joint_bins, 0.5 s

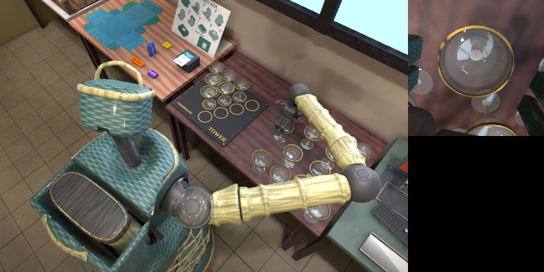R joints 107 53 65 104 98 76 -32, 740 -288 141, 0 1 -100, 99 -17 0, 112. Torso joints 569. Base. Camera -116 -419 1279, 42 33 -85, 57 -82 -3

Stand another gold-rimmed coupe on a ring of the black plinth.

125 128 126 128 125 124 128 254 128 128 128 128
